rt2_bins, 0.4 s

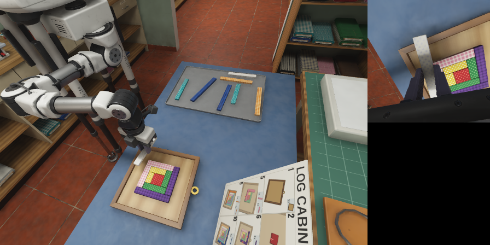R 614 -239 90, 0 0 -100, 99 13 0, 20. Base. Camera 958 -429 638, -40 50 -77, 84 54 -9

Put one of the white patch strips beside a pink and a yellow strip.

0 135 78 121 128 128 154 255 128 128 128
